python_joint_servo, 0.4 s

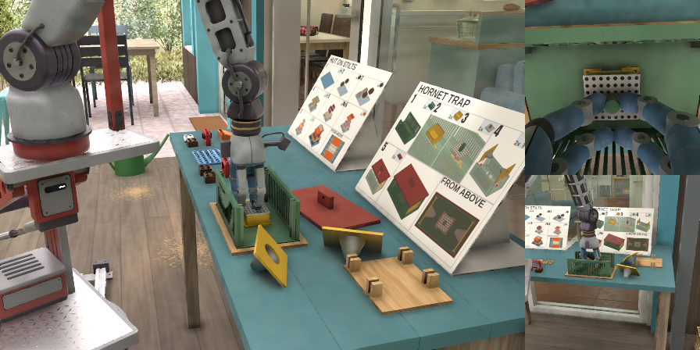R joints -34 38 123 0 20 60, 652 253 53, 0 0 -100, 89 -45 0, 10, tips 18 -13 146, 18 13 147, -18 8 144, -18 -7 144. Torso joints 433. Base. Camera 1406 -369 466, -71 62 -34, 66 75 0
arm.servo_j([-0.586, 0.655, 2.140, 0.001, 0.343, 1.049])
arm.gripper.move(0.010)
arm.move_thumb(0.018, -0.013, 0.146)
arm.move_index(0.018, 0.013, 0.147)
arm.move_middle(-0.018, 0.008, 0.144)
arm.move_ring(-0.018, -0.007, 0.144)
torso.move(0.433)
base.move(0.000, 0.000, 0.000)

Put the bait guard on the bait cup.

arm.gripper.move(0.015)
arm.move_thumb(0.018, -0.016, 0.146)
arm.move_index(0.018, 0.015, 0.147)
arm.move_middle(-0.018, 0.013, 0.146)
arm.move_ring(-0.018, -0.012, 0.145)
